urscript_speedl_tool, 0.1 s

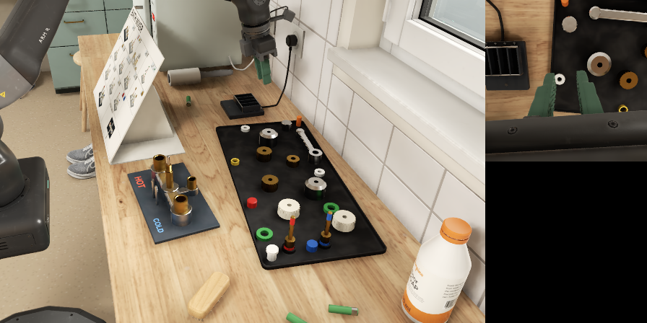R 75 499 1133, 20 98 8, 38 0 -92, 24. Base. Camera 670, 2 56 83, 100 -4 0

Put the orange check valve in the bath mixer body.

speedl(in_tool([0.149, 0.011, 0.163, 0.00, 0.07, -0.03]), a=5)
rq_move(199)
set_base([0.000, 0.000, 0.00])
